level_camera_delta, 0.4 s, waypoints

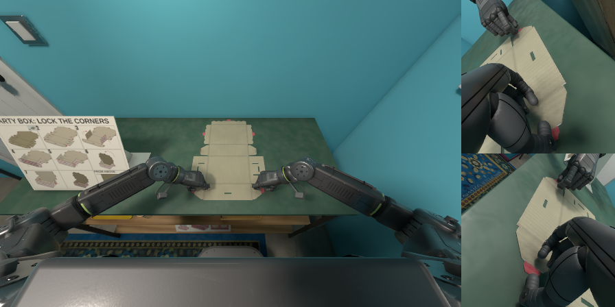R 130 601 250, -7 100 1, -99 -7 9, 13, tips 14 22 90, 15 57 92, 5 37 62, -8 34 55, -18 33 50. L -128 601 250, 6 100 1, -99 6 -9, 13, tips 14 -21 91, 14 -57 92, 5 -37 63, -9 -34 56, -18 -33 50. Base. Head 0 54. Camera 605, 0 81 59, 100 0 0

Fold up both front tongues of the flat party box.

R491508499500500500499t500500500i500501500m501499501r500500500l499500500 L501510500500500502500t500500500i500500500m500501500r500500500l500500501 B500500500 E500499
